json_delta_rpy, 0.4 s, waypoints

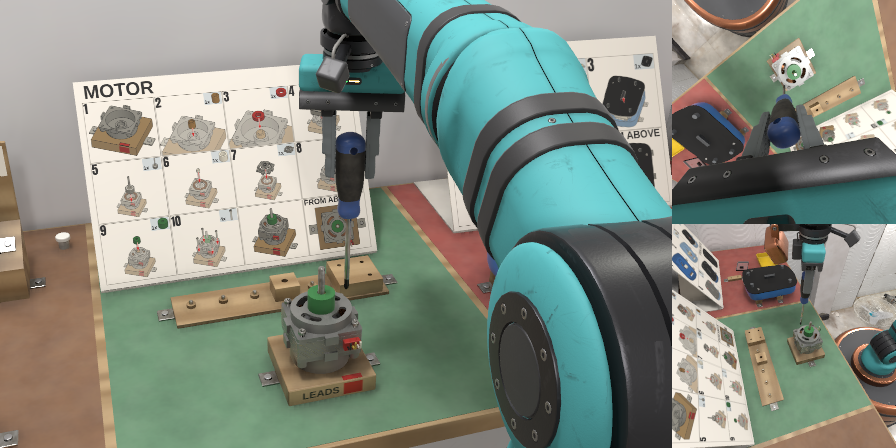R 526 -135 274, 0 0 -100, 51 86 0, 33. Camera -180 280 655, 76 -43 -49, -48 -88 2

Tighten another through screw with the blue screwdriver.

{"arm": {"position": {"x": -24.2, "y": 1.7, "z": 1.8}, "rotation": {"roll": -0.1, "pitch": -0.2, "yaw": 58.1}, "grip": 0.01}}
